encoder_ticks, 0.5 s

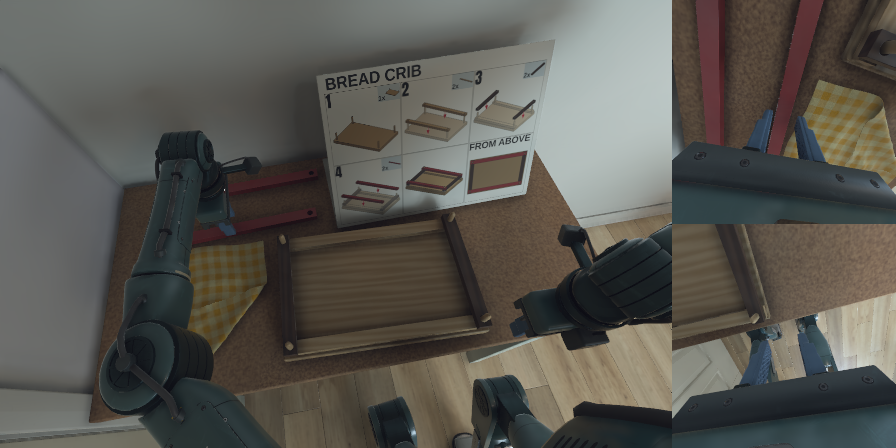R joints 93 25 -89 133 -86 90 -68, 263 -50 114, 0 0 -100, -6 -100 0, 38. L joints 78 43 -76 52 79 -90 -82, 583 410 45, 0 1 -100, -100 -1 0, 32. Torso joints 310. Base. Camera 208 243 639, 48 -7 -88, -19 -98 -3
3109,2332,1038,3565,1069,3067,1271,38,2935,2542,1187,2638,2949,1029,1117,32,310,0,0,2048

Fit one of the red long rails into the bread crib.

3100,2461,1038,3539,1062,3078,1117,38,2908,2533,1173,2617,2954,1069,1109,32,311,0,0,2048
